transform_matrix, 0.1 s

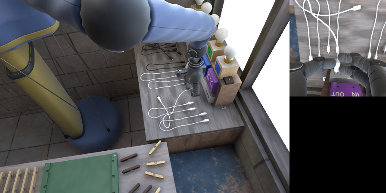R 654 -560 908, 1 -1 -100, 24 97 0, 4, tips 0 -15 159, 15 9 159, -15 13 160. Camera 297 -1047 1683, 14 57 -81, 93 -36 -10
matrix: -0.970 0.245 0.008 0.654 0.245 0.970 -0.007 -0.560 -0.010 -0.005 -1.000 0.908; gripper: 0.004; thumb: 0.000 -0.015 0.159; index: 0.015 0.009 0.159; middle: -0.015 0.013 0.160

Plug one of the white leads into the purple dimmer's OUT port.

matrix: -0.979 0.202 0.038 0.677 0.202 0.979 -0.014 -0.559 -0.040 -0.006 -0.999 0.898; gripper: 0.000; thumb: 0.000 0.002 0.147; index: 0.015 -0.005 0.151; middle: -0.015 -0.002 0.151
